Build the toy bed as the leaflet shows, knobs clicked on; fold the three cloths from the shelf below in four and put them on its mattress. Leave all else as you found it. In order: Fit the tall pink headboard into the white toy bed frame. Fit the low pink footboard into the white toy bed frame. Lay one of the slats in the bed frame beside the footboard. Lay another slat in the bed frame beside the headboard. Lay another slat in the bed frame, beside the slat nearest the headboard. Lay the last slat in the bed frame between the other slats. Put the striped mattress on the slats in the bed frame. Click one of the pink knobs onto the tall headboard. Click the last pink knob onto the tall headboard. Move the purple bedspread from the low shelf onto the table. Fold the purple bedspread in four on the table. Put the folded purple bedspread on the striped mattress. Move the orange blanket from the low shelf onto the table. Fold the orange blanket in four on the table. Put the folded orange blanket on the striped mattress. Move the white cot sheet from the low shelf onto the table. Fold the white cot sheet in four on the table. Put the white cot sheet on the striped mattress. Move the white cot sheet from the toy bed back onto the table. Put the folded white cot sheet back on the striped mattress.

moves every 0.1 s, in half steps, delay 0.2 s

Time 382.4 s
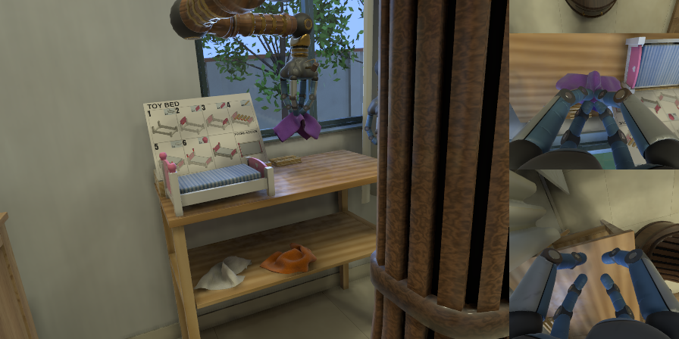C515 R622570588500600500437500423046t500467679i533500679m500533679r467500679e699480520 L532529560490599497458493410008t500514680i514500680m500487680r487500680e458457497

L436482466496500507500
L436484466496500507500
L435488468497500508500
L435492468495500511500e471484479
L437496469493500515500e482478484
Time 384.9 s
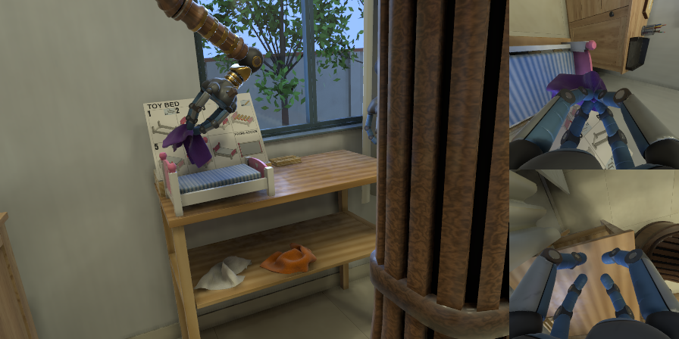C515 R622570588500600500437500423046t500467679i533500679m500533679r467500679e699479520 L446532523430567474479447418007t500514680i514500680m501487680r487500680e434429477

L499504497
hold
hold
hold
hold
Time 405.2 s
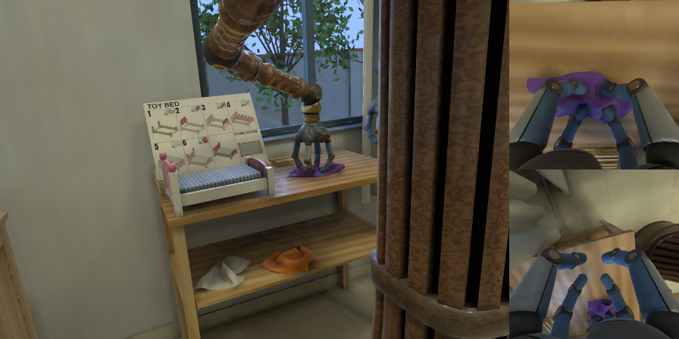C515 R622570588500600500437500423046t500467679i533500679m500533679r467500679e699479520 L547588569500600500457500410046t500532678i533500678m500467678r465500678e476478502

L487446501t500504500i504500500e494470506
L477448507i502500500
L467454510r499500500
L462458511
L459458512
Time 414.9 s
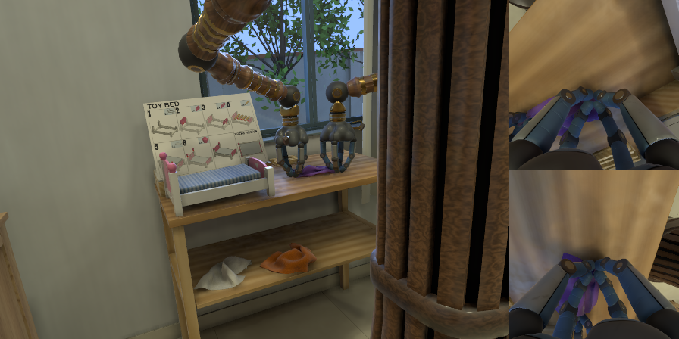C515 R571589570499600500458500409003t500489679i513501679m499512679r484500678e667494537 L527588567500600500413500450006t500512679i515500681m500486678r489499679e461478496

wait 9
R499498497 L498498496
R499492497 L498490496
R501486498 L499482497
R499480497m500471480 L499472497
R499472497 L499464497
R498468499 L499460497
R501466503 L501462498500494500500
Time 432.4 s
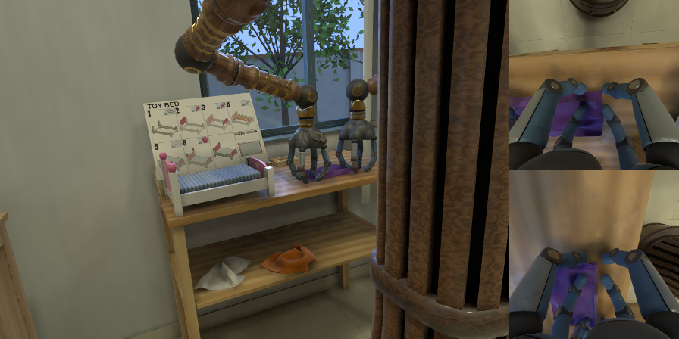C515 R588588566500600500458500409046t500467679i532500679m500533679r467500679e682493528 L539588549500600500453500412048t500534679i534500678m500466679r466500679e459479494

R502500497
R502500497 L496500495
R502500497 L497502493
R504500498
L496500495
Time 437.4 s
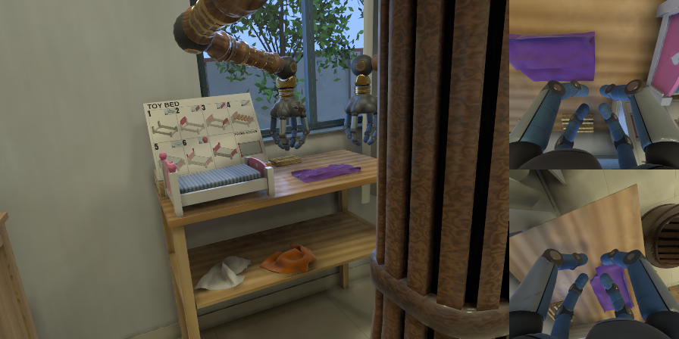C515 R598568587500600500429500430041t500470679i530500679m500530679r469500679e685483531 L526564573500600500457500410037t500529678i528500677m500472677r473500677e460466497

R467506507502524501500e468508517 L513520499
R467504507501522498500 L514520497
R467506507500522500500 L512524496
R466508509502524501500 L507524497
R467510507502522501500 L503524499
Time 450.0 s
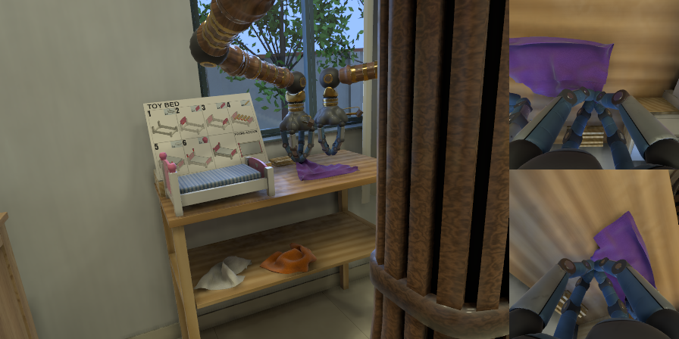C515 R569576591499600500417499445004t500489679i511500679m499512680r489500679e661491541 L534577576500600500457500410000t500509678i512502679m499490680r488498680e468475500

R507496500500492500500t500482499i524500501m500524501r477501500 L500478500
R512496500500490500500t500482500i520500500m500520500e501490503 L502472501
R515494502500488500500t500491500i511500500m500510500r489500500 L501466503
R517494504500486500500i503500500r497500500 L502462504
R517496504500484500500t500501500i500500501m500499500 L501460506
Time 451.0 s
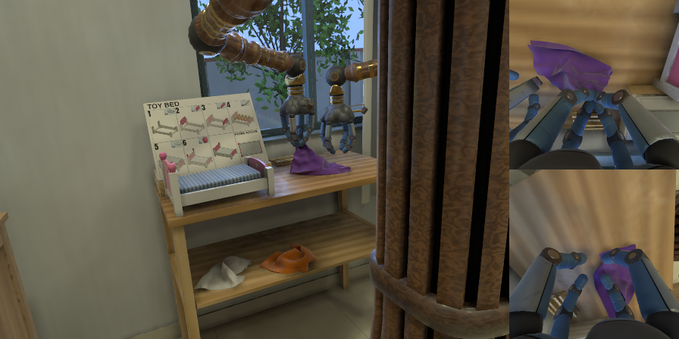C515 R576575593500600500430500428045t500468678i532500679m500533679r467501679e665487540 L535561579500600500457500409000t500509678i512502679m499490680r488498680e468467501

R517494504500486500500m500499500 L509464508
R517494504500486500500t500501500i499500500m500499500r501499500 L511462509
R518494505500484500500 L512462510
R518494505501484498500r501500500 L514464511
R517494504501486498500 L514466511
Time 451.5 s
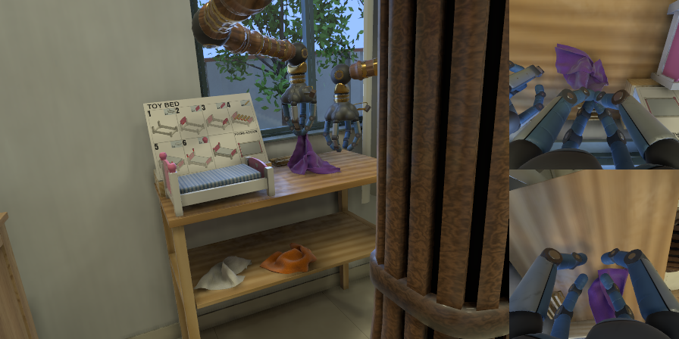C515 R581574595499600500441499420043t500468678i532500679m500532679r468500679e669486540 L537552582500600500457500410000t500509678i512502679m499490680r488498680e471462503

R517494504500486500500 L516466512e532486513
R520494506500484500500e507490500 L516464512e531482511
R523492508500486500500 L517464511e530484509
R525490509500492500500 L517464511
R527490510500496500500 L514466511
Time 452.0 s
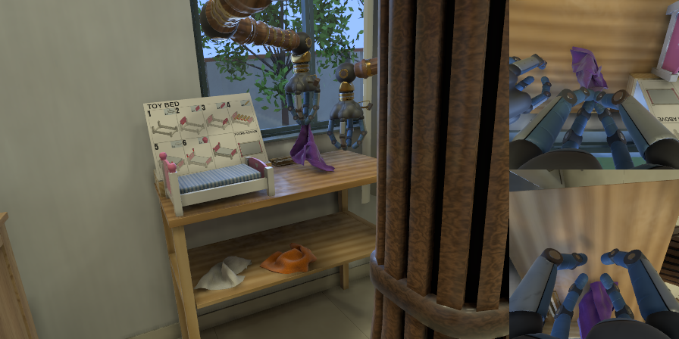C515 R586573597500600500453500411042t500469678i531500679m500531679r469500679e672483539 L542543586500600500457500410000t500509678i512502679m500490680r488498680e477458505

R527488513 L513470509
R526490512 L510474506
R518492509 L508480505
R513492506 L505486503
hold
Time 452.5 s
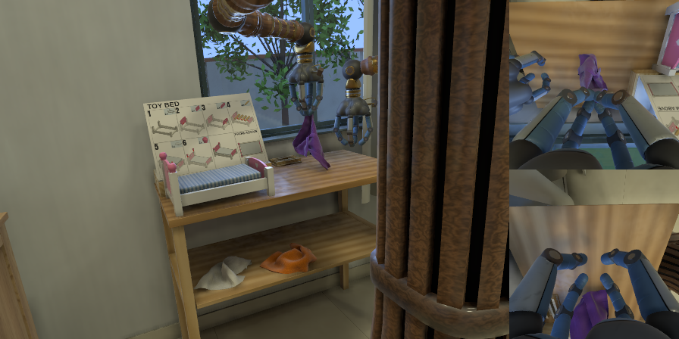C515 R595571601500600499457499410042t500469678i531500679m500531679r469500679e675481537 L546534590500600500457500410000t500509678i512502679m500490680r488498680e482454507

hold
hold
hold
hold
hold
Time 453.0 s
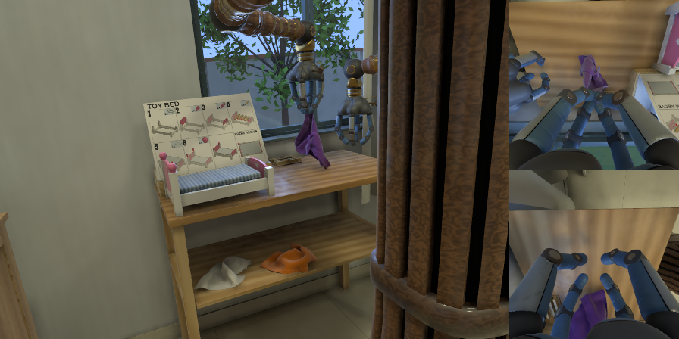C515 R596570602500600500457499410042t500469678i531500679m500531679r469500679e676481537 L547533590500600500457500410000t500509678i512502679m500490680r488498680e483453507

hold
hold
hold
hold
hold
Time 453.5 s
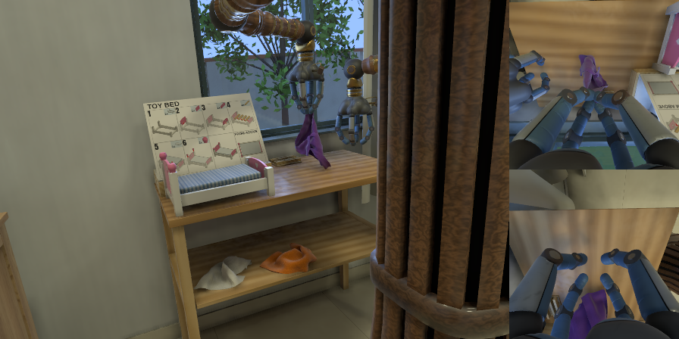C515 R596570602500600500457500410042t500469678i531500679m500531679r469500679e676481537 L547533590500600500457500410000t500509678i512502679m500490680r488498680e483453507

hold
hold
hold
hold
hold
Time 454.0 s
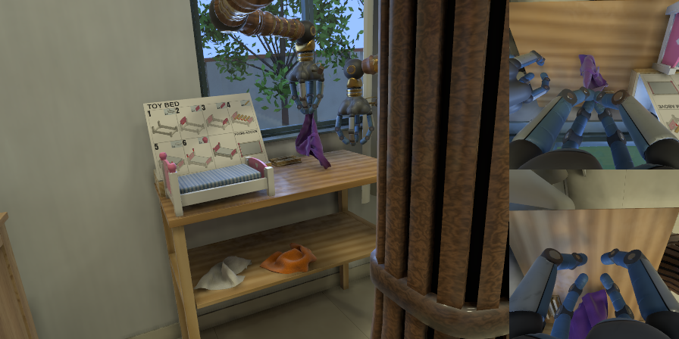C515 R596570602500600500457500410042t500469678i531500679m500531679r469500679e676481537 L547533590500600500457500410000t500509678i512502679m500490680r488498680e483453507

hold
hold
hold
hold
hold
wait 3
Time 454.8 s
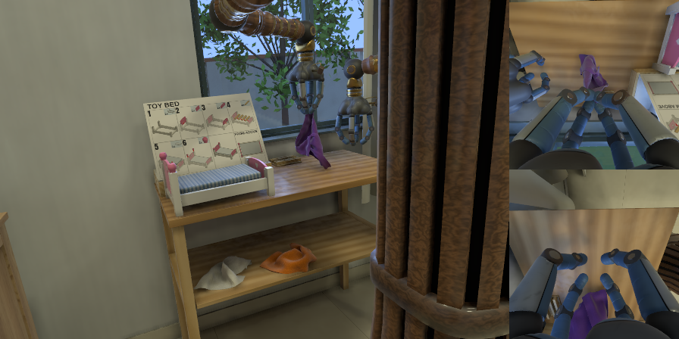C515 R596570602500600500457500410042t500469678i531500679m500531679r469500679e676481537 L547533590500600500457500410000t500509678i512502679m500490680r488498680e483453507

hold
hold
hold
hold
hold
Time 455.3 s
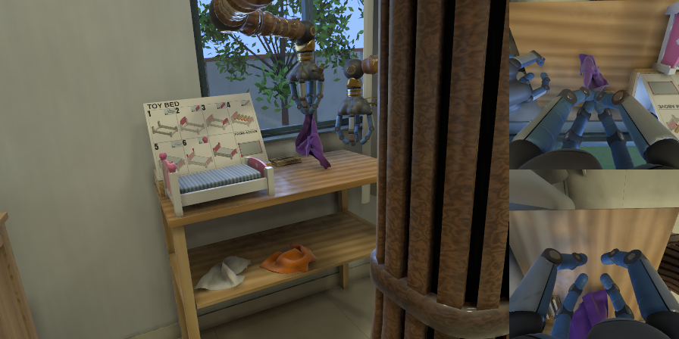C515 R596570602500600500457500410042t500469678i531500679m500531679r469500679e676481537 L547533590500600500457500410000t500509678i512502679m499490680r488498680e483453507

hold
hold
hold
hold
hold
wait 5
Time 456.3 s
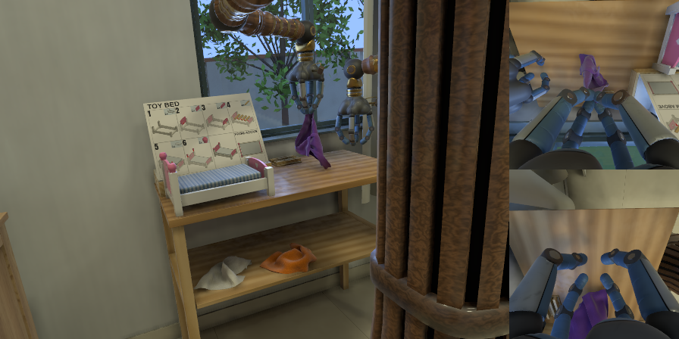C515 R596570602500600500457500410042t500469678i531500679m500531679r469500679e676481537 L547533590500600500457500410000t500509678i512502679m499490680r488498680e483453507

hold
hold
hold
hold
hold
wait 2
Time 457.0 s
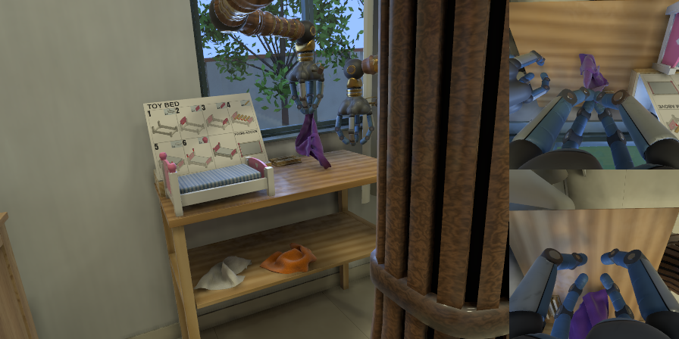C515 R596570602500600500457500410042t500469678i531500679m500531679r469500679e676481537 L547533590500600500457500410000t500509678i512502679m499490680r488498680e483453507

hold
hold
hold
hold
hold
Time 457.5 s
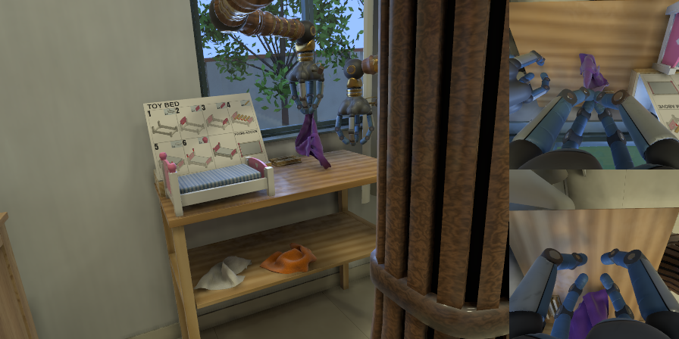C515 R596570602500600500457500410042t500469678i531500679m500531679r469500679e676481537 L547533590500600500457500410000t500509678i512502679m499490681r488498680e483453507

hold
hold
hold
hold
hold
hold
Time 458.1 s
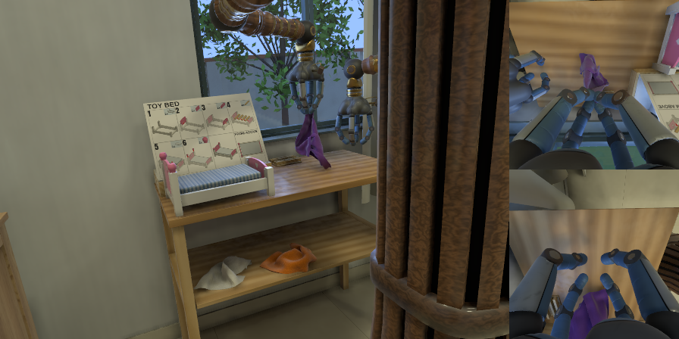C515 R596570602500600500457500410042t500469678i531500679m500531679r469500679e676481537 L547533590500600500457500410000t500509678i512502679m499490681r488498680e483453507

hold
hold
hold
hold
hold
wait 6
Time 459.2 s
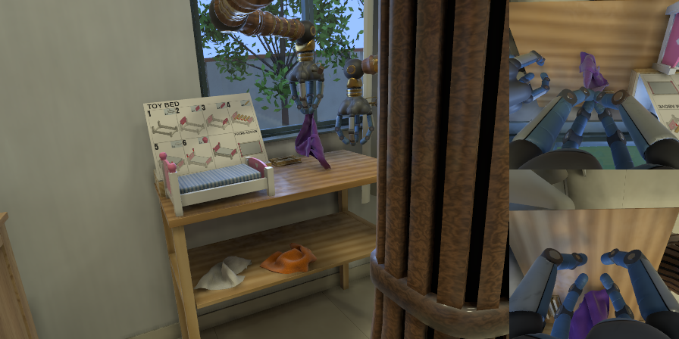C515 R596570602500600500457500410042t500469678i531500679m500531679r469500679e676481537 L547533590500600500457500410000t500509678i512502679m499490681r488498680e483453507

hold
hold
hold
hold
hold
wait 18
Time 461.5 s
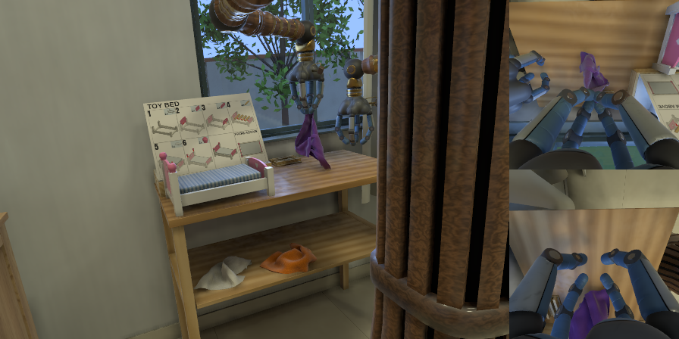C515 R596570602500600500457500410042t500469678i531500679m500531679r469500679e676481537 L547533590500600500457500410000t500509678i512502679m499490681r488498680e483453507

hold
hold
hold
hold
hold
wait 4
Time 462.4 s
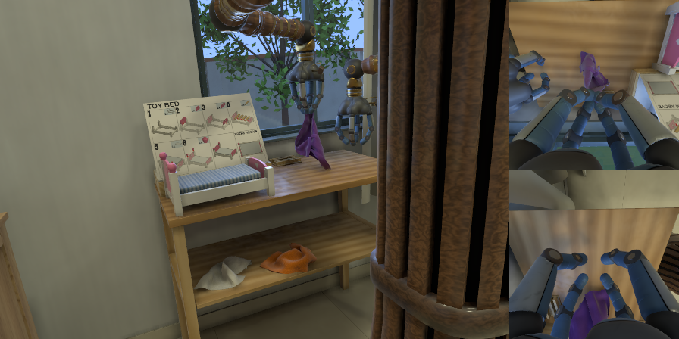C515 R596570602500600500457500410042t500469678i531500679m500531679r469500679e676481537 L547533590500600500457500410000t500509678i512502679m499490681r488498680e483453507

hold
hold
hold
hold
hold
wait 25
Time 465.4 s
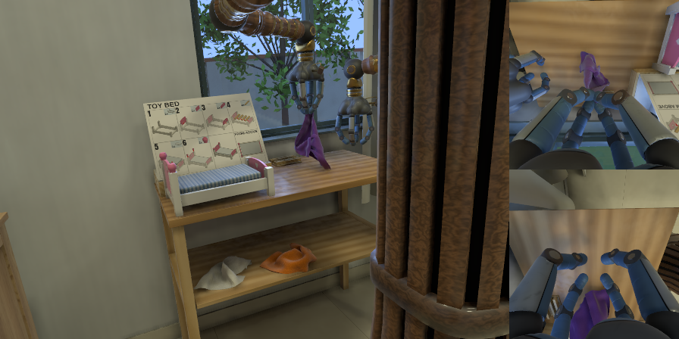C515 R596570602500600500457500410042t500469678i531500679m500531679r469500679e676481537 L547533590500600500457500410000t500509678i512502679m499490681r488498680e483453507

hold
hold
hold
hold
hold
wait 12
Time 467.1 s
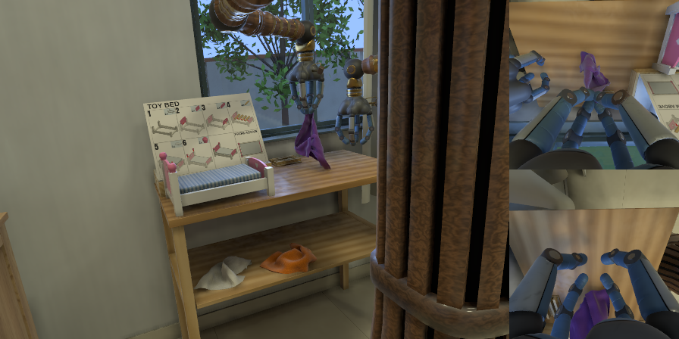C515 R596570602500600500457500410042t500469678i531500679m500531679r469500679e676481537 L547533590500600500457500410000t500509678i512502679m499490681r488498680e483453507

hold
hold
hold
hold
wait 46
R496494491504500500500t500504500i495500500m500495500r505500500
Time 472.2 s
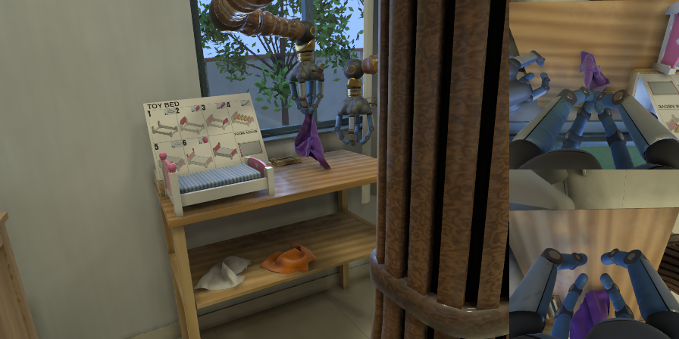C515 R596570602500600500457500410042t500469678i531500679m500531679r469500679e676481537 L547533590500600500457500410000t500509678i512502679m499490681r488498680e483453507

R495492482508500503500
R494490472511500505500t500504501 L500496496
R493488467516500505500t500504498i493500497m500493497r506500497
R491484459519500507500t500501500i499500500m500499500r501500500
R488482452521500508500e540504471
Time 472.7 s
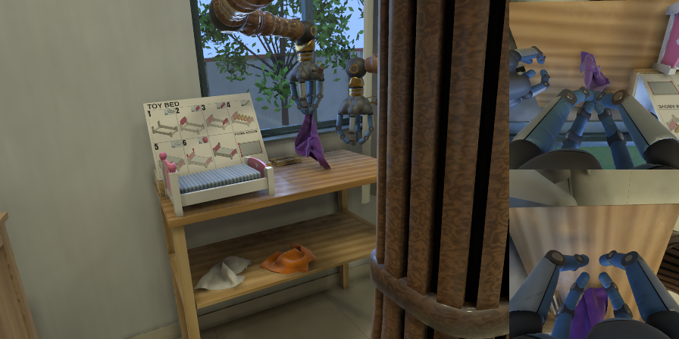C515 R595569598497600507457505410033t500474679i526500679m500526679r474500679e680481535 L547533590500600500457500410000t500509678i512502679m499490681r488498680e483453507

R486482448523500508500
R486482448523500508500
R485482450522500510500
R486484451521500508500
R485486450521500508500
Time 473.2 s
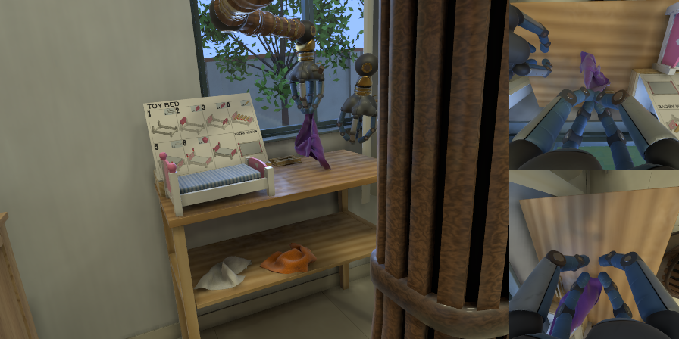C515 R591564586490596528456521413032t500474679i525500679m500525679r474500679e692483526 L547533590500600500457500410000t500509678i512502679m499490681r488498680e483453507

R481486452523500508500
R473490457523500508500
R464496463523498508500
R455502471523498508500
R447506475523500508500
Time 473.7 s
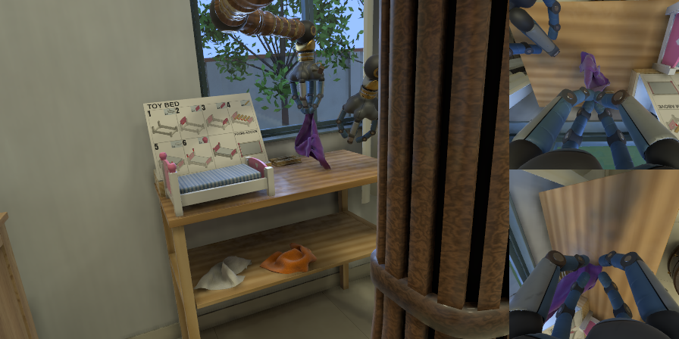C515 R585560575483586548454536419032t500474679i525500679m500526679r474500679e698490517 L547533590500600500457500410000t500509678i512502679m499490681r488498680e483453507

R441510477522500510500
R440510478524500511500
R441510481525500509500
R439512480525500509500
R439514480523500508500
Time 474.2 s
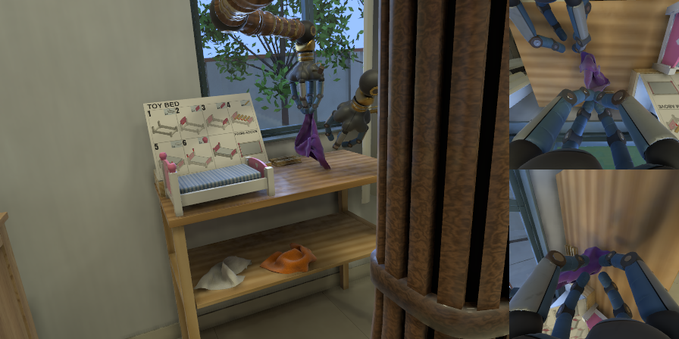C515 R572562570476574563451547427032t500474679i525500679m500526679r474500679e691505514 L547533590500600500457500410000t500509678i512502679m499490681r488498680e483453507

R441512481523500508500
R449510484522500507500
R458508485517500506500
R470506488513500506500
R478504490510500504500
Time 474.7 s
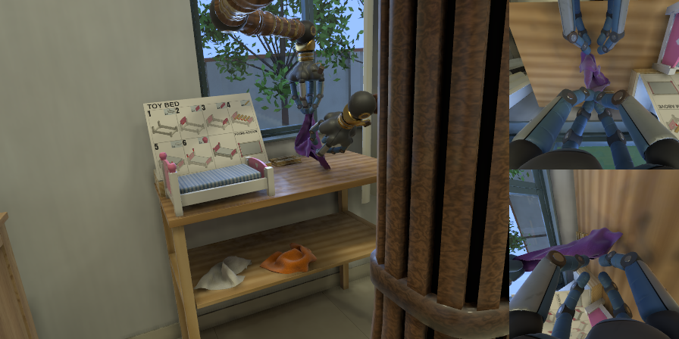C515 R556565566472557577447558438032t500474679i525500679m500526679r474500679e679520513 L547533590500600500457500410000t500509678i512502679m499490681r488498680e483453507

R489500495506500502500
hold
R499498497
hold
hold
hold
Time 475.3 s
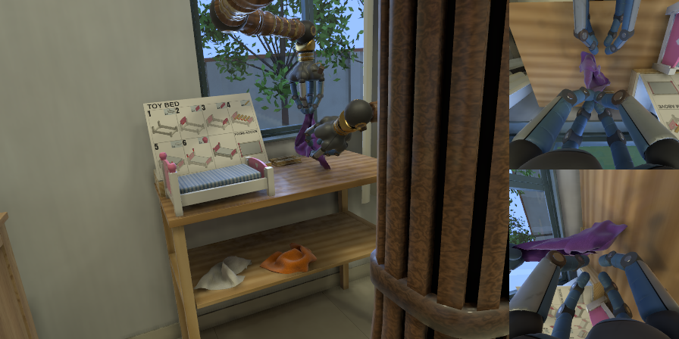C515 R551566565470550581445561443032t500474679i525500679m500526679r474500679e675524512 L547533590500600500457500410000t500509678i512502679m499490681r488498680e484453507

hold
hold
hold
hold
hold
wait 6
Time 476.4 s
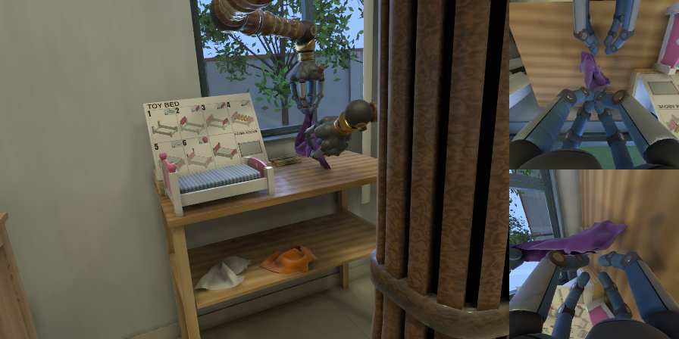C515 R551566565470550581446561443032t500474679i525500679m500526679r474500679e675524512 L547533590500600500457500410000t500509678i512502679m499490681r488498680e483453507

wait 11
R497502501t500503500i497500500m500497500r503500500
R496504502t500504498i493500497m500493497r507500497
R497506505t500501500i498500500m500498500r502500500
R496510507t500503499i495500498m500495498r505500498
R494514510t500508496i489500494m500488494r511500494
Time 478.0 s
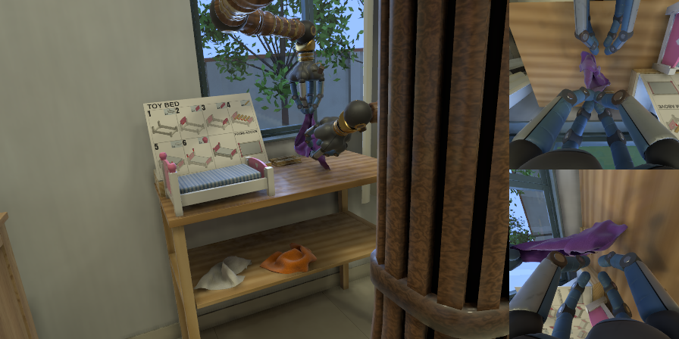C515 R550567565470550581446561443027t500477678i523500678m500523678r477500678e675524512 L547533590500600500457500410000t500509678i512502679m499490681r488498680e484453507

R492516512t500499500i499500500m500499500r500499500
R491516513t500502500i497500499m500497499r503500499
R493514515t500496503i508500504m500508504r493500504
R493512515t500500501i501500501m500501501r499500501
R493510515t500497502i506500503m500506503r495500503
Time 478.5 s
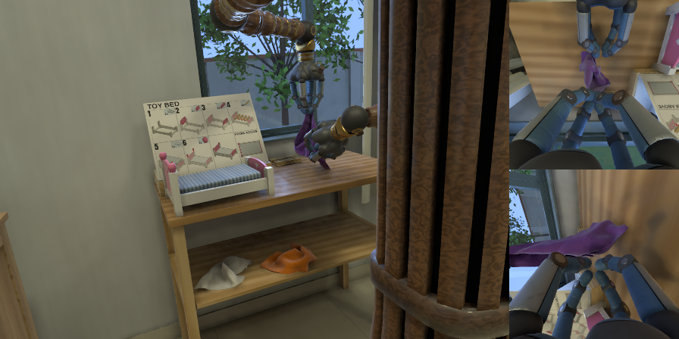C515 R549571569470550581445561443017t500479677i517500676m500516676r483500676e673525512 L547533590500600500457500410000t500509678i512502679m499490681r488498680e484453507

R492506516
R491504518
R490502520
R492500521
R493500522e490502505
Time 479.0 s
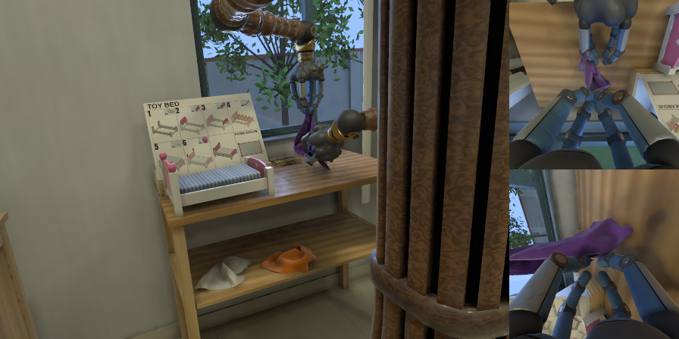C515 R547574574470550581445561443025t500477679i522500679m500522679r478500679e671525514 L547533590500600500457500410000t500509678i512502679m499490681r488498680e483453507

R492498521
R491498518
R493500515
R495498508
R497498505
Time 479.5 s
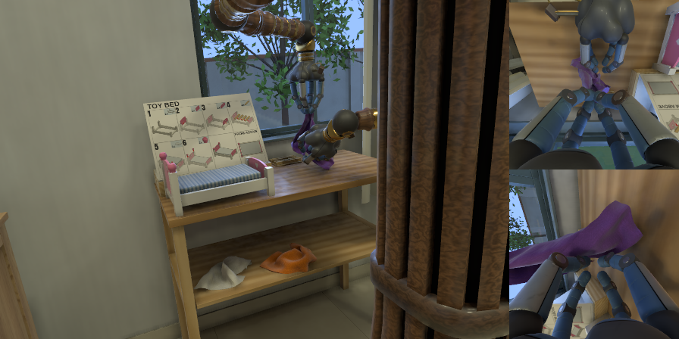C515 R545574580470550581445561443026t500477679i523500679m500523679r478500679e668525516 L547533590500600500457500410000t500509678i512502679m499490681r488498680e483453507

hold
hold
hold
hold
hold
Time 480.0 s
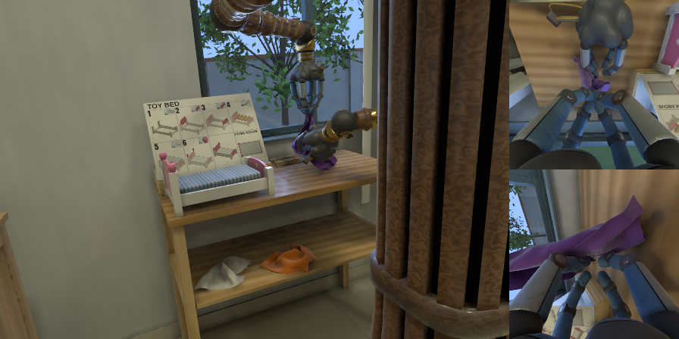C515 R544575582470550581445561443026t500477679i523500679m500523679r478500679e667525516 L547533590500600500457500410000t500509678i512502679m499490681r488498680e483453507

hold
hold
hold
R498498499
hold
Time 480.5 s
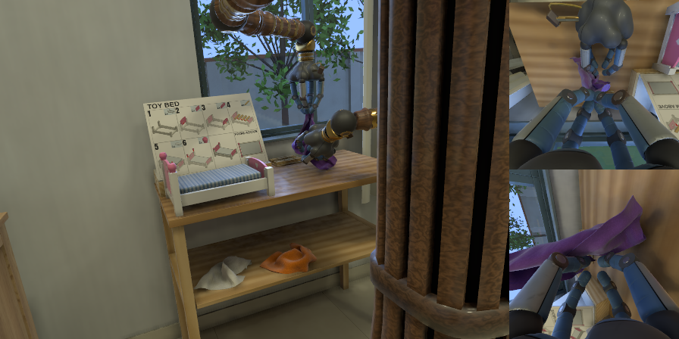C515 R544575582470550581446561443026t500477679i523500679m500523679r478500679e668525516 L547533590500600500457500410000t500509678i512502679m499490681r488498680e483453507

hold
hold
hold
hold
hold
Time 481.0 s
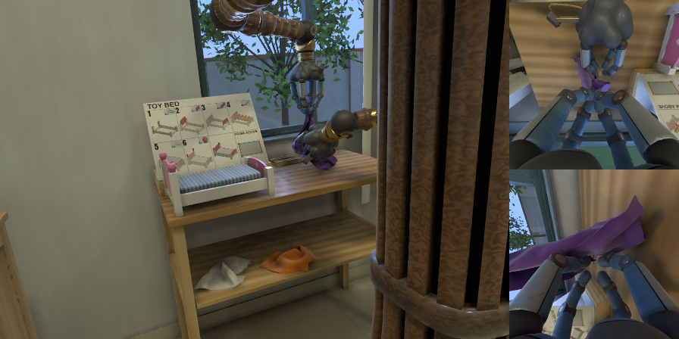C515 R544575583470550581446561443026t500477679i523500679m500523679r478500679e667525516 L547533590500600500457500410000t500509678i512502679m499490681r488498680e483453507

hold
hold
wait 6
R500498493500504500500t500496500i504500500m500504500r495500500
R498496489500508500500t500494500i506500500m500506500r493500500
R496494483500510500500
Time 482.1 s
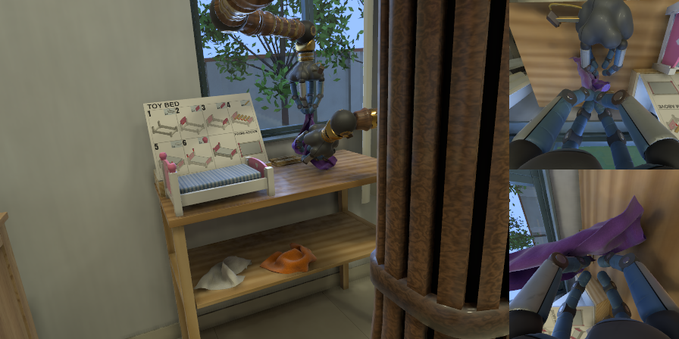C515 R544575583470550581446561443026t500477679i523500679m500523679r478500679e667525516 L547533590500600500457500410000t500509678i512502679m499490681r488498680e483453507

R496494481500514500500r497500500
R495494475501518498500
R493494470501522498500
R495492471502524501500
R493492474502524501500
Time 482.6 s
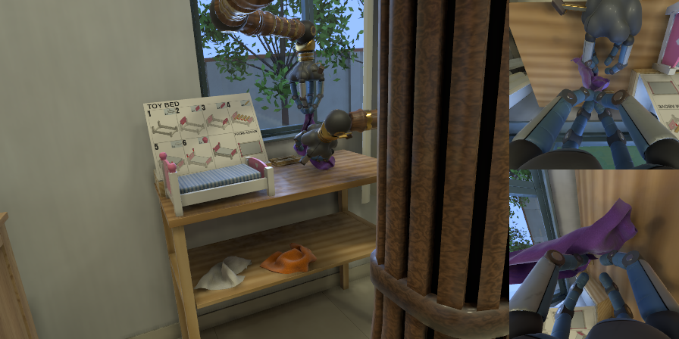C515 R544574578480550584440561449037t500471679i528500679m500528679r471500679e661530514 L547533590500600500457500410000t500509678i512502679m499490681r488498680e483453507

R492492483501524498500
R490494489501524498500
R492494495500524500500
R490494496500524500500
R491494499501522498500
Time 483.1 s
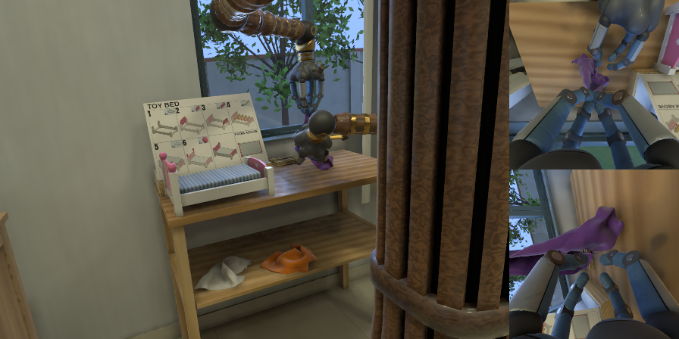C515 R543572573498550587430561463038t500471679i529500679m500529679r471500679e647539510 L547533590500600500457500410000t500509678i512502679m499490681r488498680e484453507

R489496498501522498500
R489494498503524499500
R490494496502524501500
R491492499500522500500
R491494499500522500500e443510489
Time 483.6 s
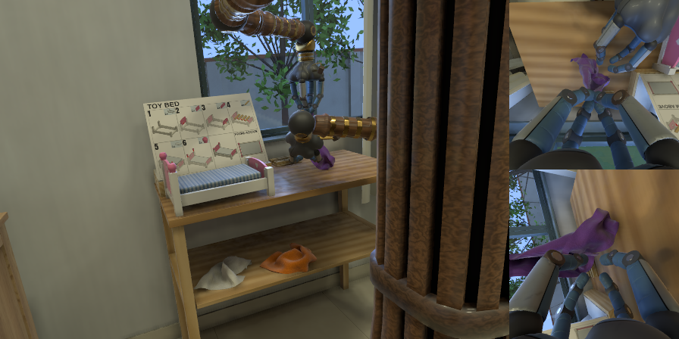C515 R541571573518550585423561480038t500471679i529500679m500529679r471500679e632544508 L547533590500600500457500410000t500509678i512502679m499490681r488498680e484453507

R491494499503522499500e441516477
R492494497503522499500e441514474
R489494498500522500500e440510478
R489494498500522500500e439512473
R491494499503518499500e443514466
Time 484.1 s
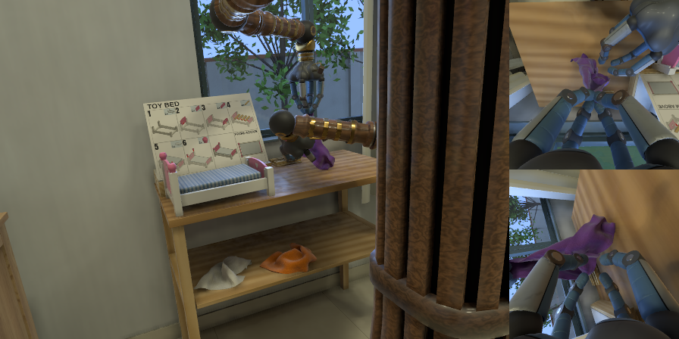C515 R539570574536550579421561497038t500471679i529500679m500529679r471500679e617547504 L547533590500600500457500410000t500509678i512502679m499490681r488498680e484453507

R494496498503514499500e453514463
R497496498503510499500e462510471 L499498497
R499498497501508498500e472504480
Re484500492
R499498497502500501500
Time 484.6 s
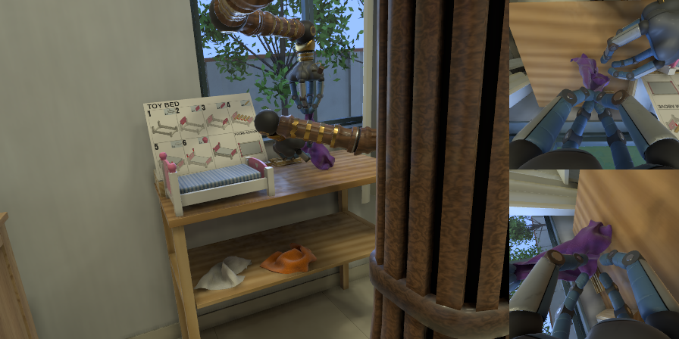C515 R538569574548551572421561509038t500471679i529500679m500529679r471500679e603550495 L547533590500600500457500410000t500509678i512502679m499490681r488498680e484453507

hold
hold
hold
hold
hold
hold
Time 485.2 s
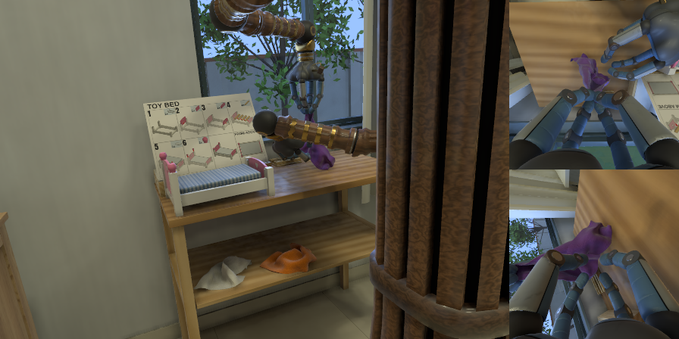C515 R538569573549550571422561512038t500471679i529500679m500529679r471500679e601551494 L547533590500600500457500410000t500509678i512502679m499490681r488498680e484453507

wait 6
R500500500500502500500t500502500i499500500m500498500r501500500
R499500502500504500500t500503499i497500499m500497499r502500499e489496502
R500500504500506500500t500508496i488500495m500488495r511500495e484498499
R500502504500506500500t500501500i499500500m500499500r501500500e481498497
R501504506500508500500t500505498i494500497m500493497r506500497e478496498
R500504507500510500500t500498502i503500503m500503503r497500503e473494497
R501504510500510500500t500501500i498500500m500498500r502500500e471492498
